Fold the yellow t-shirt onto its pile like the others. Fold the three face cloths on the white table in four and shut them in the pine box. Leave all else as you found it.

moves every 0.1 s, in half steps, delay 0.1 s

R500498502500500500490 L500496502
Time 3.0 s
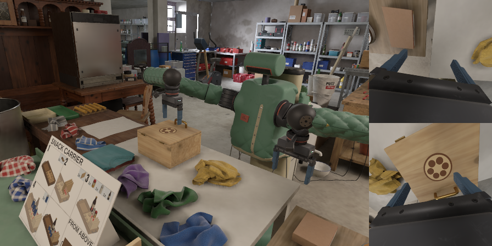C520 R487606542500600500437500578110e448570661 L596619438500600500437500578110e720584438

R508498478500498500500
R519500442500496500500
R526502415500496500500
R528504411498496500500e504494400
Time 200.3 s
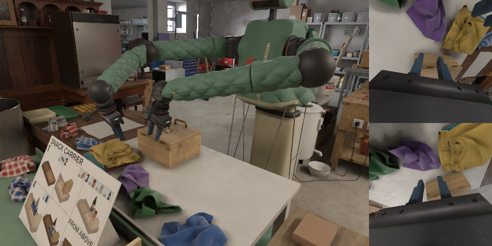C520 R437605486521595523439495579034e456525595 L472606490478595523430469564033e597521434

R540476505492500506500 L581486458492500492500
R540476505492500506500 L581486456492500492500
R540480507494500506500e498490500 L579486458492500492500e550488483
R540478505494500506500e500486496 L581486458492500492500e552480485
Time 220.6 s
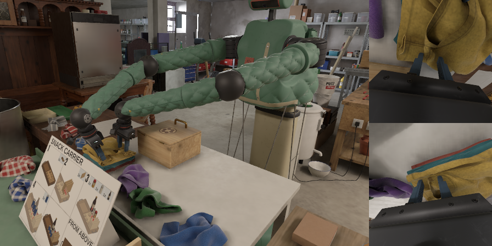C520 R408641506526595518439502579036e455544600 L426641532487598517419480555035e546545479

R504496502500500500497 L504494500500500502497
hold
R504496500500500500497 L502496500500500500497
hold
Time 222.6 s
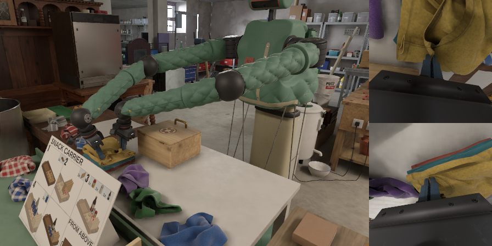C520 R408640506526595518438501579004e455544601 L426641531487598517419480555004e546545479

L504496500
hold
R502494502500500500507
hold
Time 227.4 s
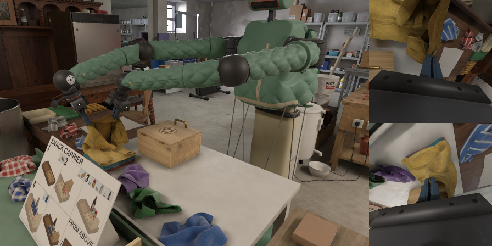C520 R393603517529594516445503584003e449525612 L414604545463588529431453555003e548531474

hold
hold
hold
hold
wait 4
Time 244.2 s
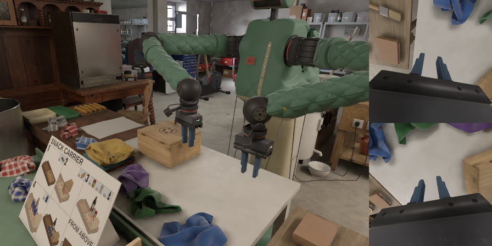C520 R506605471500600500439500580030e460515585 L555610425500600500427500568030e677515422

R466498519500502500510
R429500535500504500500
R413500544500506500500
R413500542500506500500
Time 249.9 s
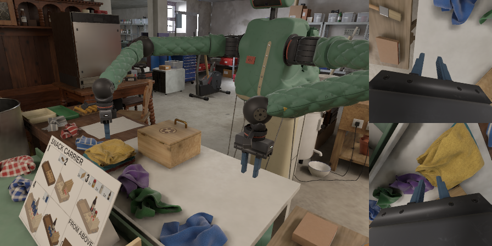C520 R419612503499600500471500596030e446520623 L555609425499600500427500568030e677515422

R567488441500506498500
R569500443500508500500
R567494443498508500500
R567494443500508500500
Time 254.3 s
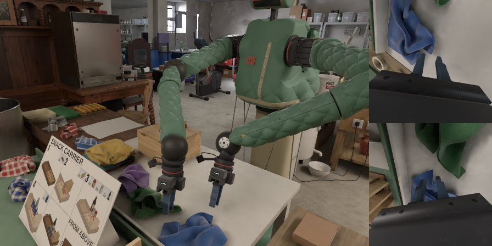C520 R489642417491598481537521590027e493544548 L527642424478591465546542579027e645524421

hold
L502496504
R502498504 L500500502
R500518500 L496518496e476510502
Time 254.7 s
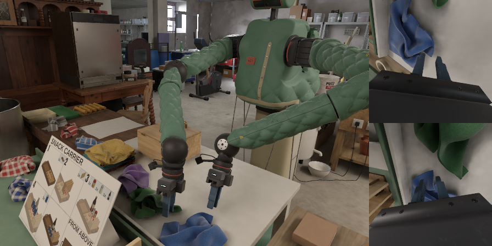C520 R489643417491598480538522590027e493545548 L526642424477590464548543577027e644524421

R498538494 L494536490
R498546492 L490544486
R498540494 L490540488
R500520500 L496520496
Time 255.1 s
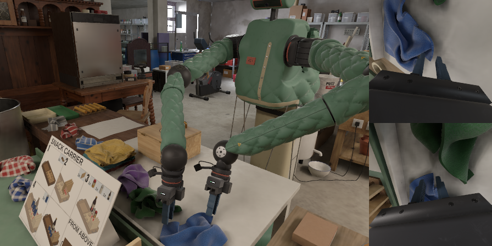C520 R489651415491598480538521590027e498551546 L525650422477590464548543577027e640527421

R500502506 L500502502
hold
R500498504500500500503
R500498504500500500503
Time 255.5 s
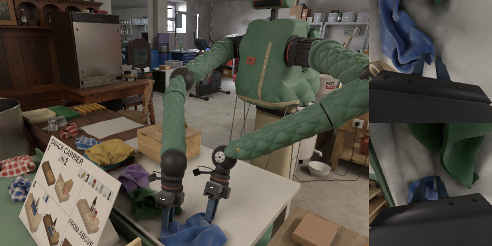C520 R488654414491598480538522590026e500553545 L524652421477590464548543577027e639529421

R500498504500500502497 L500500502500500500497
hold
R500498504500500500497
R500498504500500500497 L500498502500500502497
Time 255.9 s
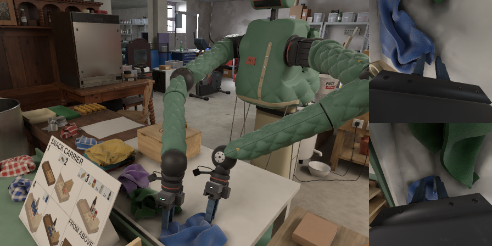C520 R488654414491598480538522590025e501553545 L525653421477590464548543577024e639529421

R500498504498500500497
R500496504498500500497 L500496502500500500497
R500496502500500502497
L500496502500500500497
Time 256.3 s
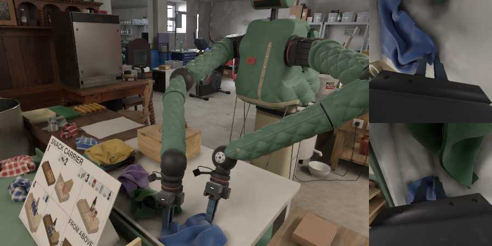C520 R488654415491598480538521590020e500553545 L524653421477590464547543577018e639530421

R502496504498500500497
L502496504500500500497
R500496504498500500497
L500496502498500500497
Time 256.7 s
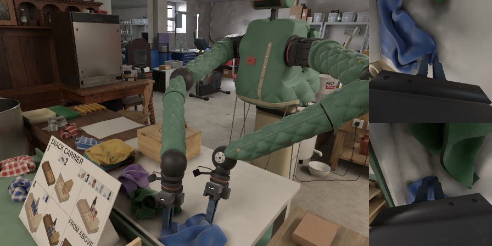C520 R488654414491598480538522590015e500553545 L524653421477591464547543577012e639529421

R500494504500500500497 L500496502
L500496504500500500497
R502494504500500502497
L502496502
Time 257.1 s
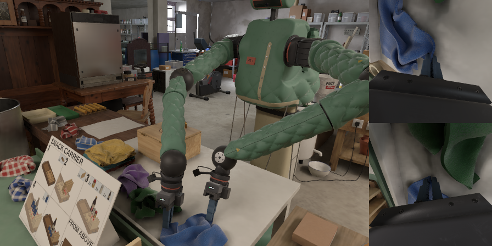C520 R488654414491598480538522590009e500553545 L524653421477590464547543577004e639529421

R502496504500500500497
hold
hold
hold
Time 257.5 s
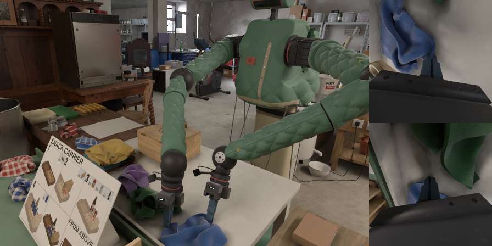C520 R488654414491598480538522590003e501553545 L524653421477590464547543577004e639529421

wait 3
R504462510500502500500 L506466494504500498500
R506430516502504500500 L512434486508502494500e514460496
R506412518504502500500e492460496 L514416484510502494500e516452496
R510416520506502498500e500460494 L514418486510502494500e518462498
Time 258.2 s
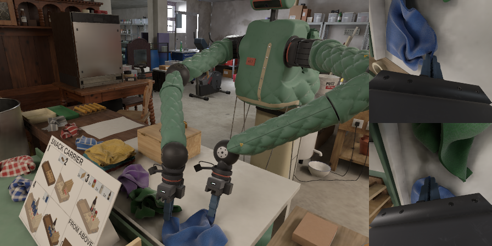C520 R489645416490598481539521589003e496548547 L526644418479592468549539578004e642525421

R508412518504504498500 L516420484510502494500
R514424520506504498500 L518426486510504492500
R514420524506506498500 L520422486510504492500
R521422530506510496500 L524424490512506492500e520470502
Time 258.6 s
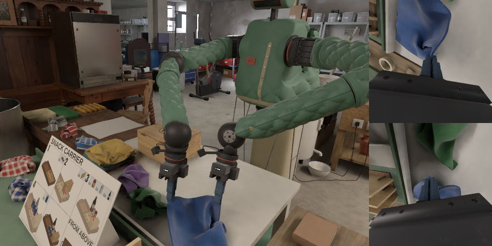C520 R491628420491599485542517589003e490535549 L529627414483595475553530579004e650516420

R523422532506510496500 L526424491512506492500e520470502
R523424534508508496500 L526424491510506494500e522476502
R523422532508510496500 L526422491510506494500
R523426534508510494500 L530428493510506492500
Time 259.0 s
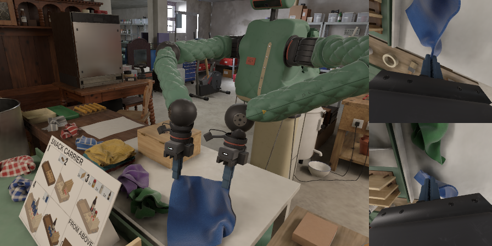C520 R496612426493599491549512587003e484524553 L535611411487598484558521579004e659508421

R525432538506510494500 L526432501510504492500
R525438546506512496500 L524438510510504492500
R527446557506512496500 L525446526510506492500e504486502
R531452563504512496500 L525454538508508492500
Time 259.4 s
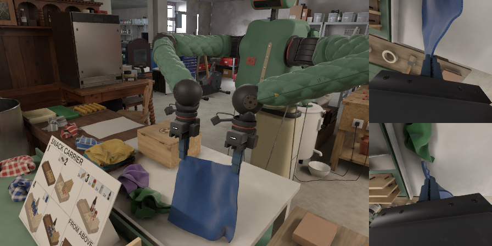C520 R502598434495600495556507583003e479515559 L541598412492599492561512578004e666504422

R533456567504514496500 L525456544506508492500
R533458567504514494500 L525458546508506492500
R533458567504514494500 L523456544508506492500
R533460569504512496500 L525460544508506492500
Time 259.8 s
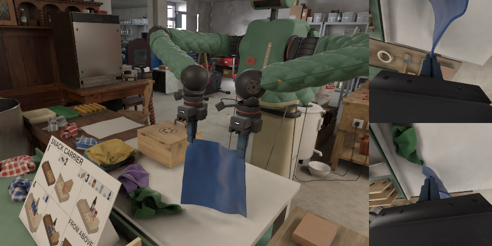C520 R509589448498600498564503577003e473507567 L546588421497600498566504575003e670501422

R533476569504508498500 L527476551e502490502
R535490573e483494526 L531488561
R534494575e483492528 L533496565
R534496575e483496528 L533496565
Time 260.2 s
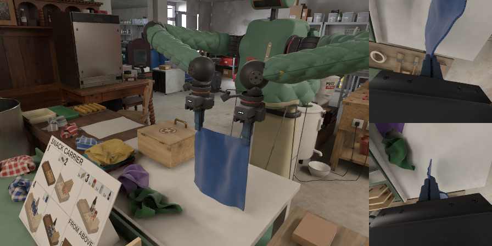C520 R516585463499600499568501574003e467502576 L552584432500600500568500574003e675498423

R534500577e483502528 L533498567
R533498569e486502522 L529498561
R519498544e494508508 L519498538
Re502510494
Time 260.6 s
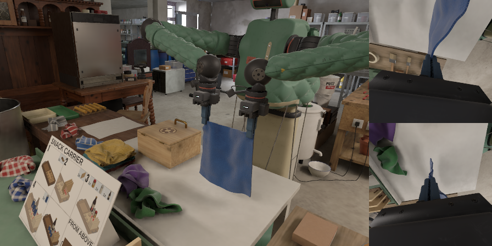C520 R523585478499600499567501574003e462498585 L559584445500600500568501574003e680499424

hold
hold
hold
hold
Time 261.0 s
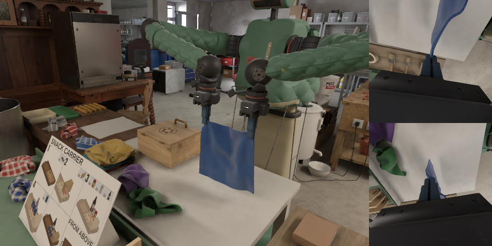C520 R523585479499600500568500574003e462498585 L559585445500600500568500574003e680499424

R502494506 L502494508
R502494506
L500496504
R500498504
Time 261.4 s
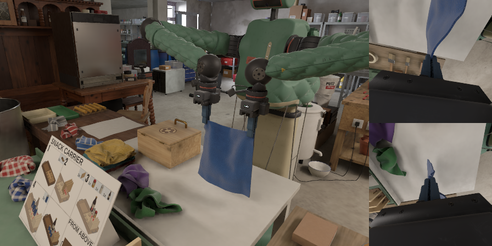C520 R523585479499600500568501574003e462498586 L559584446500600500568500574003e680499424

hold
hold
hold
hold
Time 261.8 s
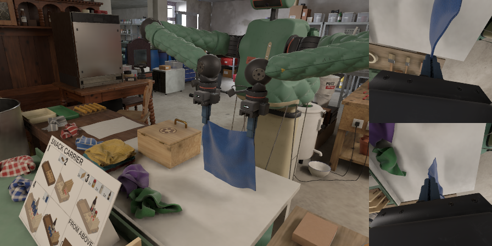C520 R523585479499600500568500574003e462498586 L559585446500600500568500574003e680499424

hold
hold
hold
hold
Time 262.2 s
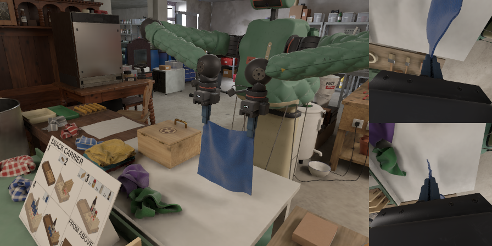C520 R523585479499600500568500574003e462498586 L559584446500600500568500574003e680499424

hold
hold
hold
hold
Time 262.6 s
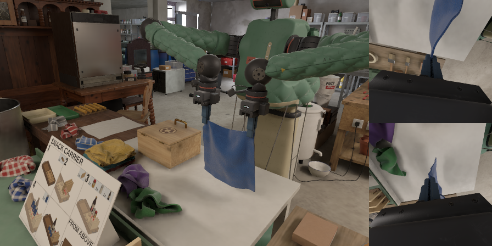C520 R523585479499600500568500574003e462498586 L559584446500600500568500574003e680499424

hold
hold
hold
hold
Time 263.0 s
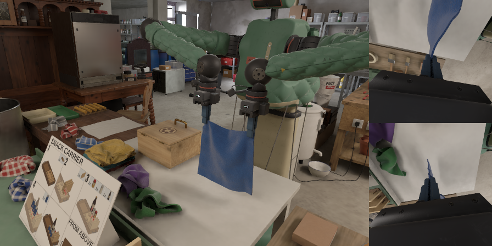C520 R523585479499600500568500574003e462498586 L559584446500600500568500574003e680499424

hold
hold
hold
hold
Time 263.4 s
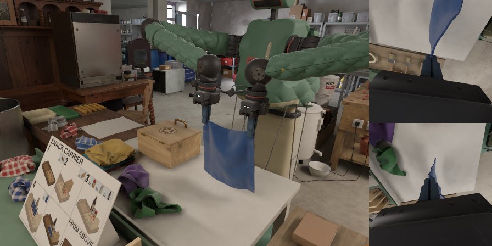C520 R523585479499600500568500574003e462498586 L559584446500600500568500574003e680499424

hold
hold
hold
hold
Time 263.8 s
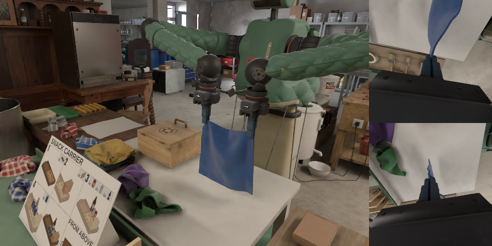C520 R523585479499600500568500574003e462498586 L559584446500600500568500574003e680499424

hold
hold
hold
hold
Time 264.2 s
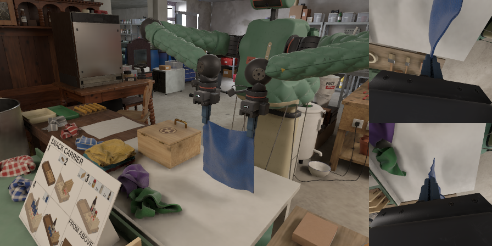C520 R523585479499600500568500574003e462498586 L559584446500600500568500574003e680499424

hold
hold
hold
hold
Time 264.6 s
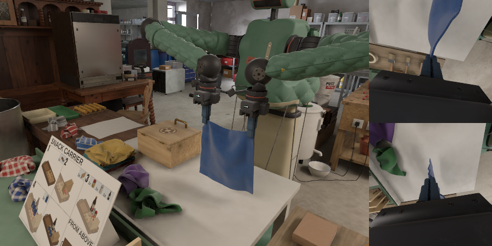C520 R523585479499600500568500574003e462498586 L559584446500600500568500574003e680499424

hold
hold
hold
hold
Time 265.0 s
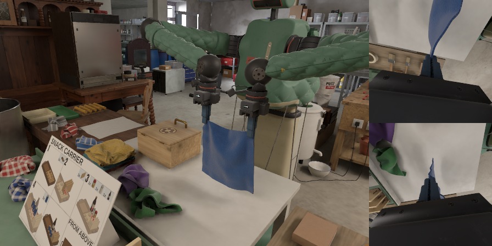C520 R523585479499600500568500574003e462498586 L559584446500600500568500574003e680499424

hold
hold
hold
hold
